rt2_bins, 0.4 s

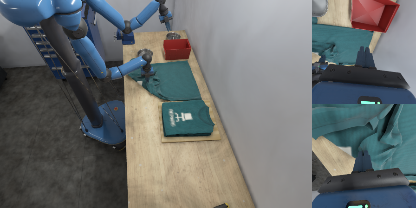R 441 -68 937, 0 0 -100, 100 0 0, 4. L 650 221 1203, 32 -15 -93, 95 5 32, 4. Base. Camera 349 -1059 1991, 10 58 -81, 99 -14 3

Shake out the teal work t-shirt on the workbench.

0 128 128 130 128 128 128 255 128 128 128 128 128 128 236 128 128 128
